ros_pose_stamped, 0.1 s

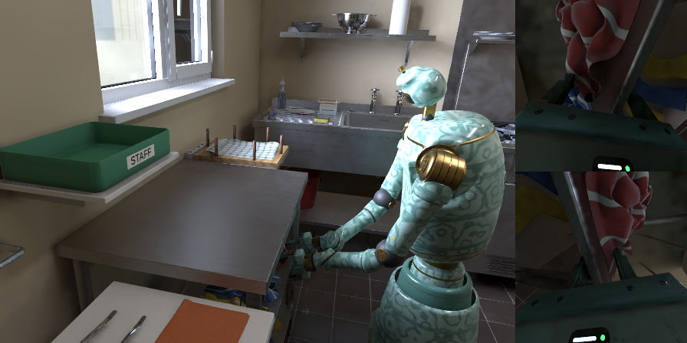R 588 -83 535, 93 1 -37, 37 0 93, 45. L 598 80 544, 93 1 -37, -37 -1 -93, 92. Base. Camera 377 1333 1413, 23 -91 -34, -97 -25 3
right_pose: {position: {x: 0.5882, y: -0.0827, z: 0.5350}, orientation: {x: 0.584, y: 0.586, z: 0.400, w: 0.394}}
right_gripper: {position: 0.0448}
left_pose: {position: {x: 0.5983, y: 0.0804, z: 0.5444}, orientation: {x: -0.589, y: 0.580, z: -0.397, w: 0.399}}
left_gripper: {position: 0.0922}
base: {forward: 0.0000, left: 0.0000, turn_left: 0.000}

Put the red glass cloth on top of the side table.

right_pose: {position: {x: 0.5880, y: -0.0836, z: 0.5325}, orientation: {x: 0.586, y: 0.587, z: 0.398, w: 0.392}}
right_gripper: {position: 0.0418}
left_pose: {position: {x: 0.5986, y: 0.0804, z: 0.5442}, orientation: {x: -0.589, y: 0.580, z: -0.397, w: 0.399}}
base: {forward: -0.0002, left: 0.0003, turn_left: 0.000}
